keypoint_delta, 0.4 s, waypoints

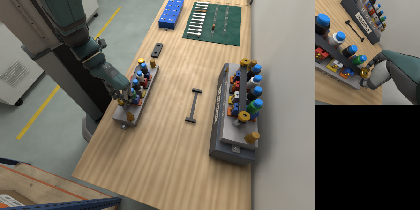R -147 433 279, -11 97 -21, 88 0 -47, 22, tips 15 21 124, 15 73 125, 7 44 74. Base. Camera 524, -4 86 50, 100 5 0

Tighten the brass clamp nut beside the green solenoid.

R500500500507500496493500504t500506500i500493500m500500500 B500500500
